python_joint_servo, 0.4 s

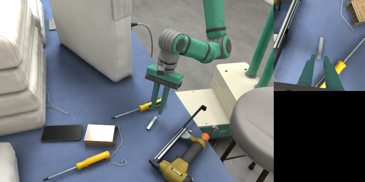R joints -111 30 64 113 -25 -105 -18, 339 498 51, 19 25 -95, 80 -60 0, 23. Camera 485 1129 755, -8 -72 -68, -99 12 -1
arm.servo_j([-1.945, 0.517, 1.111, 1.972, -0.443, -1.841, -0.315])
arm.gripper.move(0.023)

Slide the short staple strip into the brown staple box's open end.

arm.servo_j([-1.976, 0.489, 1.148, 1.942, -0.416, -1.790, -0.295])
